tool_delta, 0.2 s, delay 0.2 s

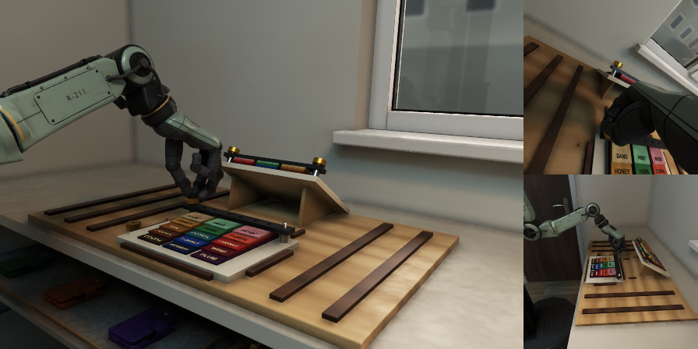R -130 202 824, 1 100 2, 83 -2 55, 0, tips 29 51 145, 29 64 149, 7 70 151, -14 51 67. Camera 277, 0 20 98, 100 -3 0

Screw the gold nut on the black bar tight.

R499499499t495522490i498484494m499479490r500499500
